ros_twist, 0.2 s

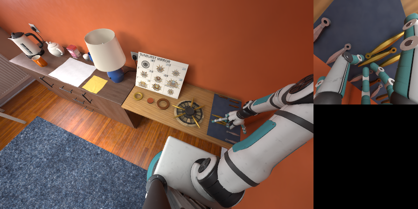R 497 -167 26, 0 0 -100, 100 2 0, 24, tips 0 -20 146, 112 -36 129, 11 16 147, -12 16 147, -113 -37 129. Base. Camera 3 213 830, 46 20 -87, 40 -91 0

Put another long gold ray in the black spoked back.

twist: {linear: {x: 0.020, y: 0.000, z: -0.004}, angular: {x: 0.00, y: 0.00, z: 0.00}}
gripper: {position: 0.024}
thumb: {thumb_x: 0.000, thumb_y: 0.000, thumb_z: 0.000}
index: {index_x: 0.000, index_y: 0.000, index_z: 0.000}
middle: {middle_x: 0.000, middle_y: 0.000, middle_z: 0.000}
ring: {ring_x: 0.000, ring_y: 0.000, ring_z: 0.000}
little: {little_x: 0.000, little_y: 0.000, little_z: 0.000}
cmd_vel: {linear: {x: 0.000, y: 0.000}, angular: {z: 0.00}}
